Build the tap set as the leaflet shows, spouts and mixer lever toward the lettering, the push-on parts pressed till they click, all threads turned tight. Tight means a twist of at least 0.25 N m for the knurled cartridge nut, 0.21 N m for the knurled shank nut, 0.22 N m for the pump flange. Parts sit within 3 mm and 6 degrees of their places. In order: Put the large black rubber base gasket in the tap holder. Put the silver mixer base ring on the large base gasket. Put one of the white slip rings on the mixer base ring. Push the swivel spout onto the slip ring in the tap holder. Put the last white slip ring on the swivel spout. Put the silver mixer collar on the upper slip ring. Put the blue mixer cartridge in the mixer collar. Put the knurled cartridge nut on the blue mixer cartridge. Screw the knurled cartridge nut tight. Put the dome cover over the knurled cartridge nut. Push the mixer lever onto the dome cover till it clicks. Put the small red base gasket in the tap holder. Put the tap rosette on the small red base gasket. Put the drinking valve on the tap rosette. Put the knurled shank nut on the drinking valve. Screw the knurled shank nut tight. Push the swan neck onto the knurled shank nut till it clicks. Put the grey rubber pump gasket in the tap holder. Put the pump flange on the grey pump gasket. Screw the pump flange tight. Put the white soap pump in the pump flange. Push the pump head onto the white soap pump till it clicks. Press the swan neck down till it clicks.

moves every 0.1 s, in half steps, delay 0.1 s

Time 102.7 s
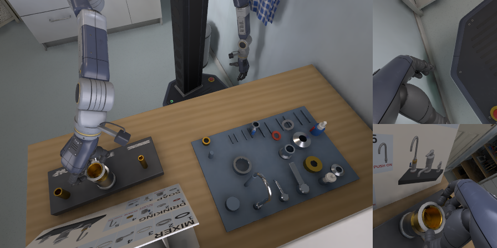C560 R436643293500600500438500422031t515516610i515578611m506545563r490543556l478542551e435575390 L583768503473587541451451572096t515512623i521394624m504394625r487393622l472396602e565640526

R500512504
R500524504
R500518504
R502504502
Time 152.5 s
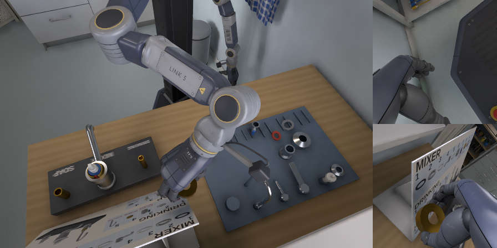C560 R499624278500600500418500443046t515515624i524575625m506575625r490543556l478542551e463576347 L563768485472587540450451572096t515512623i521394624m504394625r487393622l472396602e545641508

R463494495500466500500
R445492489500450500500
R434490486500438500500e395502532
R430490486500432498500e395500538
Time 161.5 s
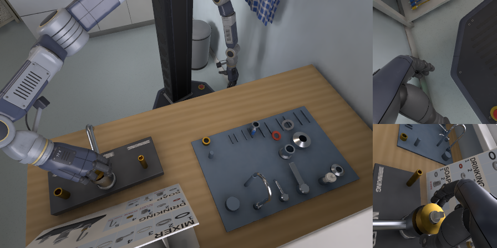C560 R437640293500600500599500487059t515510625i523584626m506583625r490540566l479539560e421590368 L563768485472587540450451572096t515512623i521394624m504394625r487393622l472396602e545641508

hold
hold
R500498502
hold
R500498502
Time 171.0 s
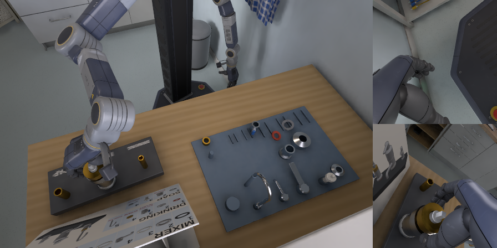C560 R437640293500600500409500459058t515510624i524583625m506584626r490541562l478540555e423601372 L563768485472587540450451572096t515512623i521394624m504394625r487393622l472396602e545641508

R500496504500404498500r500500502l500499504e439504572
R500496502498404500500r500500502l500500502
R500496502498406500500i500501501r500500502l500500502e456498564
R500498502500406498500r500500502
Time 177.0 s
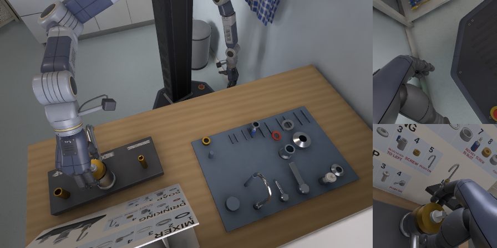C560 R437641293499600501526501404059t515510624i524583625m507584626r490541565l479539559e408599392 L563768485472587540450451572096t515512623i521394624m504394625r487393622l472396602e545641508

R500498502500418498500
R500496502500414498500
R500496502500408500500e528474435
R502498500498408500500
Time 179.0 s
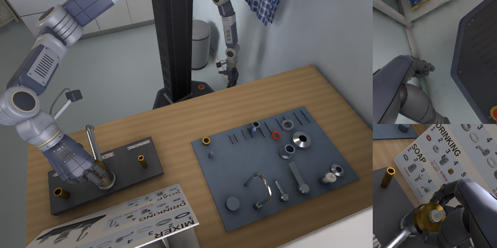C560 R436641293499600501561501421047t514517624i524579625m506579625r490540562l479539556e409598388 L563768485472587540450451572096t515512623i521394624m504394625r487393622l472396602e545641508

R504496502498586498500t502507500i499495500m500495500l500500498
R502496502498584500500t502505500i499496500m500497500r500500497l500500498
R502496502500582500500t503505500i500497500r500501498l500500498
R502498502500586500500t503503500i500498500m500498500l500501499
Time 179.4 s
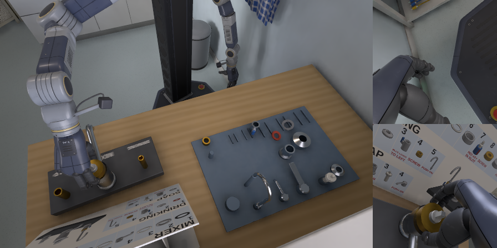C560 R437641293500600500501500400049t513515625i524578626m506578626r491540559l479540554e408599392 L563768485472587540450451572096t515512623i521394624m504394625r487393622l472396602e545641508

R502498502500592500500t503502500r499501501l500501501
R502498502500596502500m500499500r499500502l500500502
R500498502502596502500t501502500i500499500m500499499r500500503l500499503e544500432
R500498502502596502500t501501500r500500503
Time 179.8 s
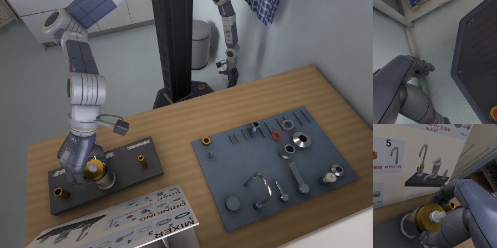C560 R437641293501600500436501423050t515515625i524579626m506580626r490541561l478540555e414601382 L563768485472587540450451572096t515512623i521394624m504394625r487393622l472396602e545641508

R500498502502598502500e559492426
R500498502502598502500t501503499i499497499m500497499
R500498504502598502500t501506499i499496499m500495499
R501498506502582502500t501507499r500500498l501501498
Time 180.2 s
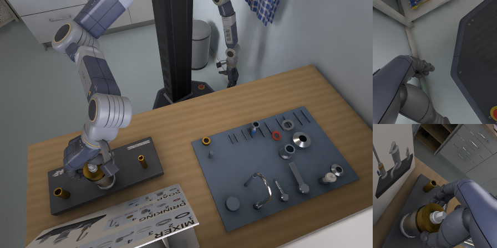C560 R437641293501600499401501487049t515515624i524578625m506579625r490541563l478539557e428600366 L563768485472587540450451572096t515512623i521394624m504394625r487393622l472396602e545641508

R501496506502544502500t501507500r500500497
Ri499496500l501501498
Rt500506500r500501498l500501498
Rt499505500i499497500m500496500r500501498
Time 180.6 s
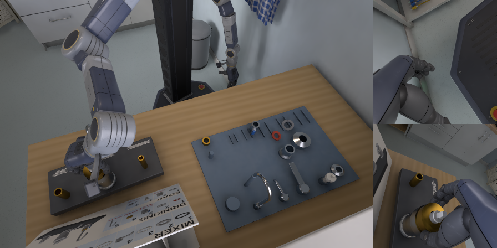C560 R437641293500600500400500506049t516515625i524578625m506579625r490541560l479541554e433599363 L563768485472587540450451572096t515512623i521394624m504394625r487393622l472396602e545641508

Rt499503500i500498500m500498500r500500499
R502498504500498500500t500501500i500499500m500499500r500499501l500499501
R502498504500492500500t500499500i500501500m500501500e492496503
R500498504500482500500t500497500i500503500m500503500e485496507
R500498504500464500500t500496500i500504500m500504500
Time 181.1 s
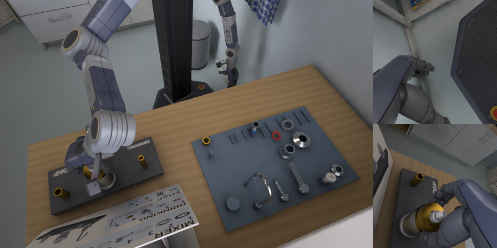C560 R437641293500600500400500501051t516514625i524580626m506580626r490541560l478540554e431599364 L563768485472587540450451572096t515512623i521394624m504394625r487393622l472396602e545641508

R500498502500436500500t500496500
R500498502500414500500r500500502l501500501e437508558
R498498504500406500500t499498500l501499502
R500498504500404500500r500500502l501499504e440504570
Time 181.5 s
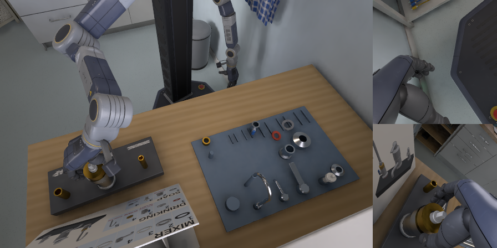C560 R437641293500600501413500451058t516510625i524583626m506584626r490541561l479540555e419601376 L563768485472587540450451572096t515512623i521394624m504394625r487393622l472396602e545641508

R502498504500404500500r500500502
R500496502500406498500r500500502l500500502e456498564
R500498502498408498500r500500502l500500501
R500496502498410498500r500500502l500500501
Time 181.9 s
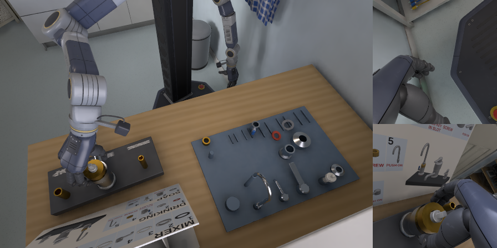C560 R437641293500600501468501405059t515509625i524583626m506584626r490541564l479539559e410601389 L563768485472587540450451572096t515512623i521394624m504394625r487393622l472396602e545641508

R498496502500412498500
R498496500500416498500e492490505
R500498500498418498500
R500496500498418498500
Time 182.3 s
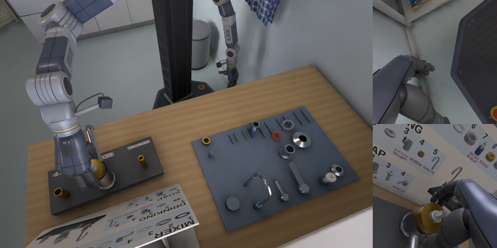C560 R437641293500600501541501409059t515509625i524583626m506584626r490541565l479539559e408599391 L563768485472587540450451572096t515512623i521394624m504394625r487393622l472396602e545641508

R500498502500414500500
R500498502500408500500
R502498502500406500500e539462424
R502498500498412500500
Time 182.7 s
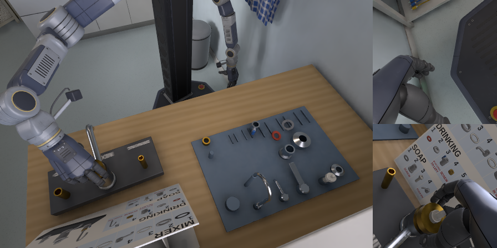C560 R437641293500600501585500448059t515509625i524583626m506584626r490541565l479539559e414595378 L563768485472587540450451572096t515512623i521394624m504394625r487393622l472396602e545641508

R500496502498430500500
R500498504500462500500
hold
hold
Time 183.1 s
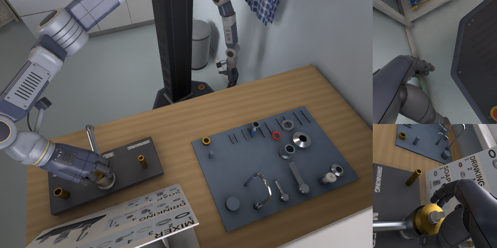C560 R437641293500600500599500487059t515509625i524583626m506584626r490541565l479539559e422590368 L563768485472587540450451572096t515512623i521394624m504394625r487393622l472396602e545641508

hold
R500498502
Rt500504500i500495500m500495500
R500498502500502500500
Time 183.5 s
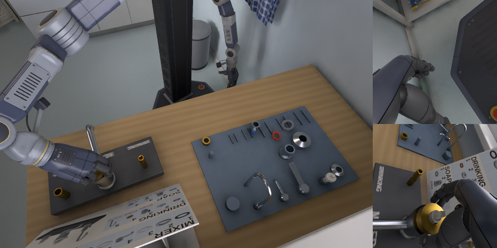C560 R437641293500600500599500487059t515510625i524583626m506584626r490541565l479539559e422590368 L563768485472587540450451572096t515512623i521394624m504394625r487393622l472396602e545641508

R500498502500508500500m500495500
R500498504500518500500t500504500
R500498504498536500500t500504499i499497499m500498499
R500498504498564500500t501513498i499493499m500494498r500500498l500500498e452532567
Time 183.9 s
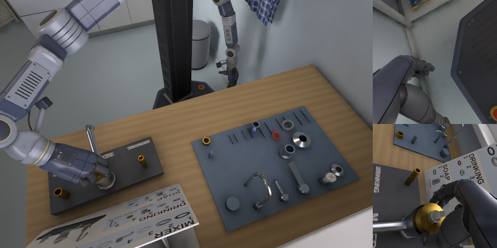C560 R437641293500600500597500476051t515513625i524579626m506578626r490541565l479539559e418593373 L563768485472587540450451572096t515512623i521394624m504394625r487393622l472396602e545641508

R500498504500586500500t502519497i499491499m500491498r500500497l501500497
R500496504500592500500t502514498i499493499m500493498
R500496504498592500500t502511499m500493499r500500497l501501497
R502496502498588500500t502507500i499495500m500495500r500500497
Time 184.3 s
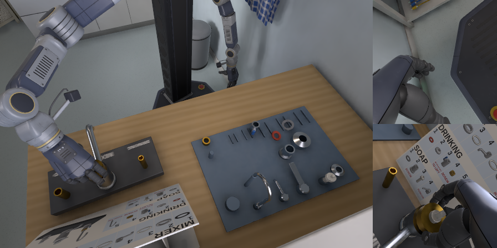C560 R437641293499600501564501423047t514515624i524577625m506578625r490541563l479539557e409599389 L563768485472587540450451572096t515512623i521394624m504394625r487393622l472396602e545641508

R502496502500584500500t502504500i500496500m500496500l500500498
R500496504500584500500t502503500i500497500m500497500r499501498l500500498
R502498504498584500500l500501499
R502498504500588500500t502502500i499498500m500497499r500501501l500501501
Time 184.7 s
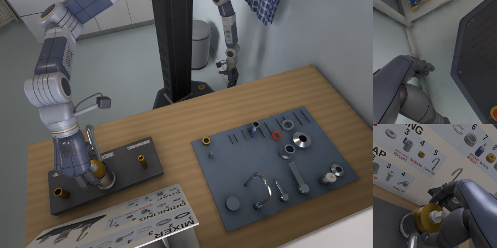C560 R437641293500600500504500400049t514514625i524577626m506578626r490541559l479540554e408601392 L563768485472587540450451572096t515512623i521394624m504394625r487393622l472396602e545641508

R500498504500592502500t502501500m500498499r500500502l500500502e524500456
R498498502500596502500r500499503l500499502
R498498502502598502500l500499502e544496432
R500498504502598502500r500500502
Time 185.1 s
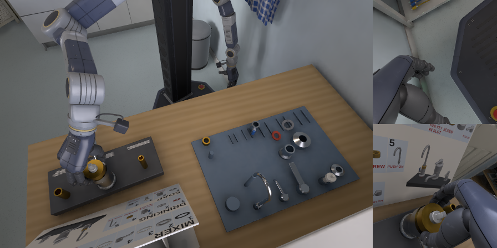C560 R437641293501600500431501427050t515514625i524578626m506579626r490541562l478540556e415601381 L563768485472587540450451572096t515512623i521394624m504394625r487393622l472396602e545641508

R500498504502596502500
R500498504502596502500t500502500m500496500e569490427
R500498504502596502500i500497499m500496499
R503498506502572502500r500500499
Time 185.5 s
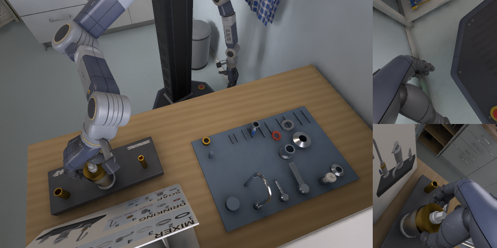C560 R437641293501600499402501483050t515514625i524578626m506578626r490541563l478539557e429600365 L563768485472587540450451572096t515512623i521394624m504394625r487393622l472396602e545641508

R503496506502532502500t500503500
R503496506502508502500l501500499
Rt500504499i499497500m500495499r500500499
hold
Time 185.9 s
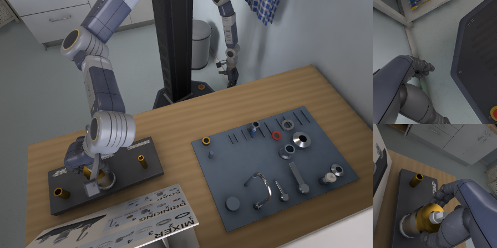C560 R437641293500600500400500506049t515514625i524578625m506578625r490541562l479539556e433599363 L563768485472587540450451572096t515512623i521394624m504394625r487393622l472396602e545641508

Rt500502500i500498500m500498500
R502496504502496500500t500499501i500500499m500501500r500500501l500500501
R502496504500488500500t500498501i500502500m500502500
R502498504500480500500t500497500i500503500m500503500
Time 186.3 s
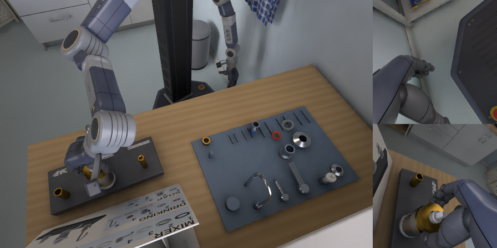C560 R437641293500600499400500500053t515513625i524580625m506580626r490541563l479539557e432599363 L563768485472587540450451572096t515512623i521394624m504394625r487393622l472396602e545641508

R500498504502456500500t500496500i500503500m500503500e466500523
R498498502500426500500m500503500
R498498502500410500500i500502500e434506563
R500498504500406500500r500500502l500500501
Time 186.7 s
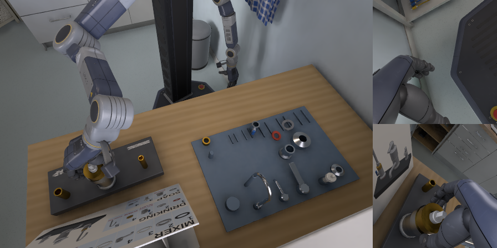C560 R437641293500600500411500454058t515510625i524582625m506583626r490541563l479539557e421600373 L563768485472587540450451572096t515512623i521394624m504394625r487393622l472396602e545641508

R500498504500404500500i499501500l500500502e442504572
R502498504500404500500r500500502
R500498502500406498500e460498562
R500498502500408498500r500499501l500500501
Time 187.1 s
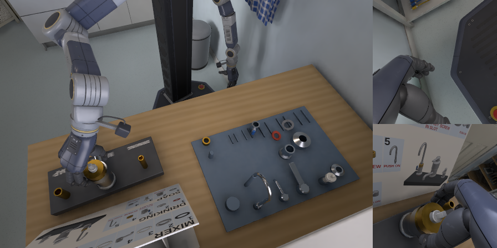C560 R437641293500600501465501406059t515509625i524583625m506584626r490541565l478539559e411601387 L563768485472587540450451572096t515512623i521394624m504394625r487393622l472396602e545641508

R498496502498410498500t500501499
R498496502498414498500
R498496500500418500500
R498498500500418500500
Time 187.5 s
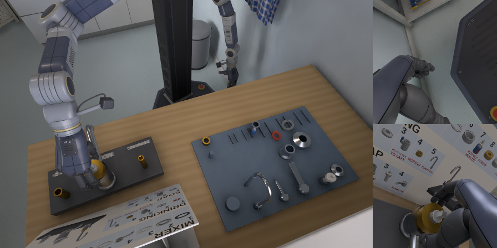C560 R437641293499600501530501405058t515510624i523583625m506584626r490540566l478539559e408600392 L563768485472587540450451572096t515512623i521394624m504394625r487393622l472396602e545641508

R500498500500416498500e513490467
R500498502500412498500
R500496502500406500500
R502498502500408500500
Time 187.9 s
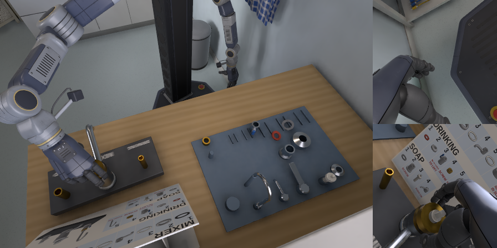C560 R437641293500600501588501452058t515510624i523583625m506584626r490540566l478539559e413596381 L563768485472587540450451572096t515512623i521394624m504394625r487393622l472396602e545641508

R502498500498414500500
R502498502498438500500
R502496504500474500500
hold
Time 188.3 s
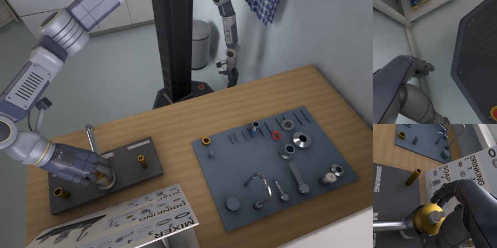C560 R437641293500600500599500487058t515510624i523583625m506584626r490540566l478539559e422590368 L563768485472587540450451572096t515512623i521394624m504394625r487393622l472396602e545641508

hold
hold
hold
Rt500505500i500495500m500495499
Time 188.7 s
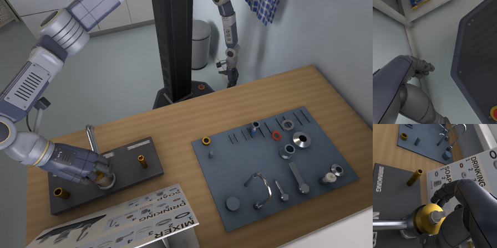C560 R437641293500600500599500487058t515510624i523583625m506584626r490540566l478539559e422590368 L563768485472587540450451572096t515512623i521394624m504394625r487393622l472396602e545641508

R500498502500504500500
R500498502500514500500t500501500i500499500m501500500e486504517
R500498504500528500500t500508500i500498500m500499500r500500499l501500499
R498500504500556500500t501517498i500494499m500495499r500500497l501500497
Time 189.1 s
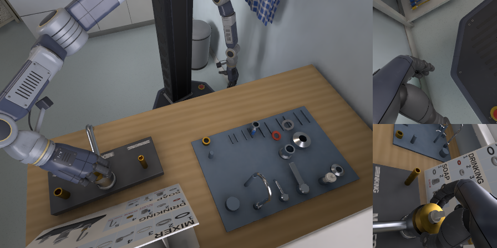C560 R437641293499600501595501470051t515514624i523579625m506580625r490540565l479539559e419592371 L563768485472587540450451572096t515512623i521394624m504394625r487393622l472396602e545641508

R500498502498582500500t502524496i499490499m499490498e447536581
R502498504498592500500t502518497i499493499m500493498r500500497l501500497
R502498504498592500500t501511499i499494500m500495500r500500497l501501498
R502498502500590498500t502508500i499495500m500496500r500500497l500500498
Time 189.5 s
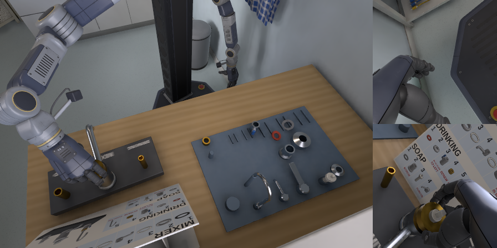C560 R436641293499600500554501416048t514516624i524579625m506579625r490540561l479540555e409598388 L563768485472587540450451572096t515512623i521394624m504394625r487393622l472396602e544641508

R502498502500586498500t502506500i499496500m500496500r500500497l500500498
R502498502500584500500t502505500m500497500l500500498
R502498502500584500500t502504500i500498500m500498500r499501499l500501499
R502500502500586500500t502503500m500499500r499502500l500501500
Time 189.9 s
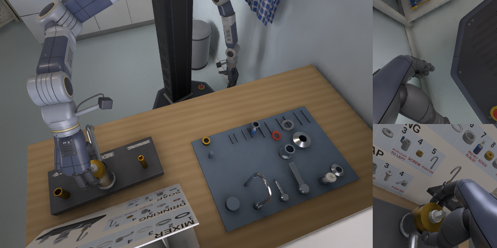C560 R437641293500600500501500400049t514515625i524579625m506579626r490540559l479540553e408599392 L563768485472587540450451572096t515512623i521394624m504394625r487393622l472396602e544641508

R502500502500590500500t502503500i500499500r500501502l500500502
R502500502500594500500
R502500502500598502500t502503500r500500503l501499502
R500498502502598502500i499498500e553494425
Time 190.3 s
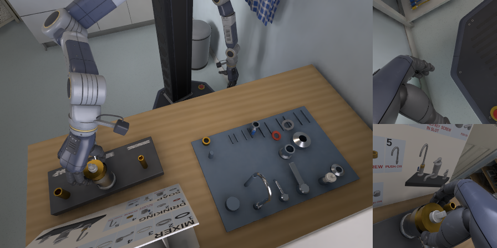C560 R437641293500600499436500423050t514515625i524579626m506580626r490541561l479540555e415602382 L563768485472587540450451572096t515512623i521394624m504394625r487393622l472396602e544641508

R500498502502598500500
R498498502502598502500
R500500504502598502500t501505499m500498499e574486429
R500498504502582502500t501506499r500500499
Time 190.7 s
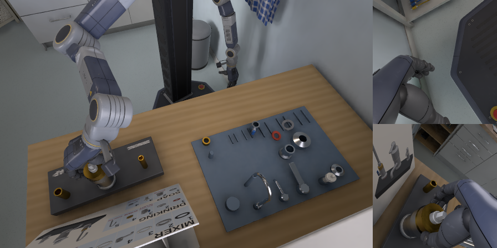C560 R437641293500600499400500494049t515515624i523578626m506579625r490541562l479540556e428600366 L563768485472587540450451572096t515512623i521394624m504394625r487393622l472396602e545641508

R501498506502544500500i500498499l500500499
R501498506502514500500m501497500r500501498
Rt502506500i500497500l500501499
Ri499496500r500501498l500501499
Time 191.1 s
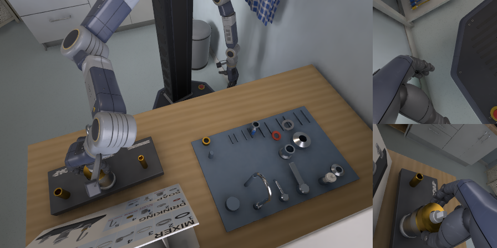C560 R437641293500600500400500506049t515515624i524579625m507579625r490541561l479540555e433599363 L563768485472587540450451572096t515512623i521394624m504394625r487393622l472396602e545641508

Rl500501499
Rt500506499i499497500
Rt500504499i500498500
R500496504m500498500r500500501l501499501
Rt499503500
Rt499504500r500499502
Rl500500501
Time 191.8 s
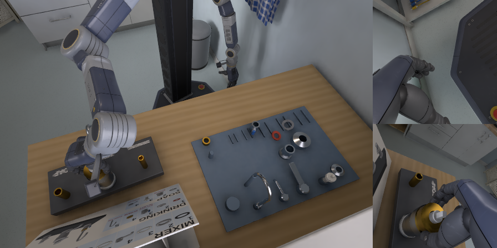C560 R437641293500600500400500506049t516515624i524579626m507579626r490541561l479540555e433599363 L563768485472587540450451572096t515512623i521394624m504394625r487393622l472396602e545641508

Rt500503500i499498500
R500498504500498500500t500501500i500499500m500499500
R500498504500496500500t500499500i500501500m500501500r500501499l500500499
R500498504500488500500t500498500i500502500m500502500
R500498504500476500500t500497500i500503500m500504500
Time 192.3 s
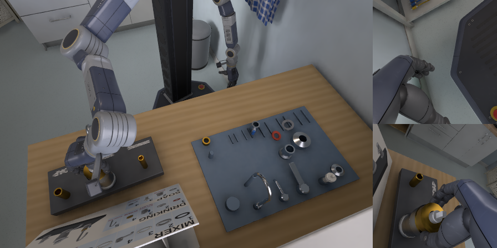C560 R437641293500600500400500499053t516513625i524580626m507581626r490542561l478540555e432599363 L563768485472587540450451572096t515512623i521394624m504394625r487393622l472396602e545641508

R500498502500450500500t500496500i500504500m500504500
R500498502500422500500r500499502l500500502e439506552
R500498504500408498500t499498500r500499503l501499502
R500496504500404498500r500498503l500499504e437506572
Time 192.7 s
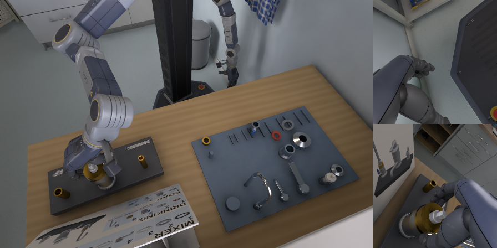C560 R437641293500600501418500443059t515510625i524583626m507584626r491541563l479539557e421601374 L563768485472587540450451572096t515512623i521394624m504394625r487393622l472396602e544641508

R500498504500404498500r500500502
R502498502498406498500r500500502l500500502e452500569
R502498502498406500500
R500496502500408500500
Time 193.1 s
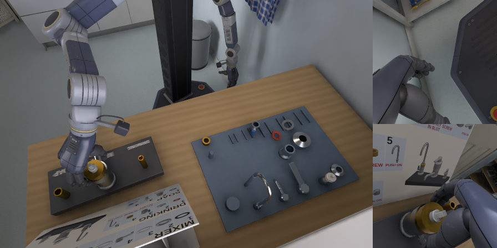C560 R437641294499600501477501403060t515509625i524584626m507584626r491540565l479539559e410601388 L563768485472587540450451572096t515512623i521394624m504394625r487393622l472396602e545641508

R498496502500412498500r500500501
R498496500498414498500e487490515
R500496500498416498500
R500496502500418498500
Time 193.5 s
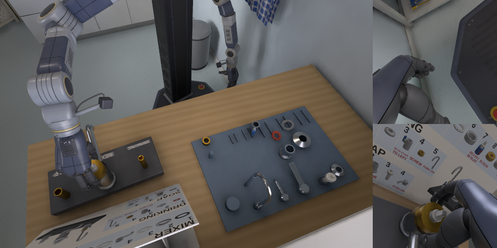C560 R437641294499600500534501406060t515509625i524584626m507584626r491540566l479539559e408599392 L563768485472587540450451572096t515512623i521394624m504394625r487393622l472396602e545641508

R500498502500416498500
R500498500500410498500
R502498500500406500500
R502498502500410500500e544460417
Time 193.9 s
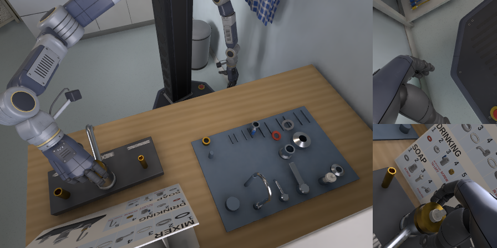C560 R436641293500600501585501448060t515509625i524584626m507584626r491540566l479539559e413596380 L563768485472587540450451572096t515512623i521394624m504394625r487393622l472396602e545641508

R500498502500416500500
R500496502498446500500
R502496502498480500500
hold
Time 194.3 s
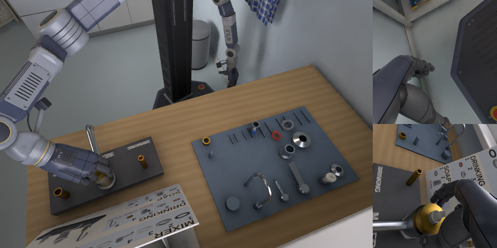C560 R437641293500600500599500487060t515509625i524584626m507584626r491540566l479539559e421590368 L563768485472587540450451572096t515512623i521394624m504394625r487393622l472396602e545641508

hold
R498500504500502500500t500502500i500498500m499497500
R500500502500506500500t500504500i500495500m499494500
R502498502500514500500t500504500
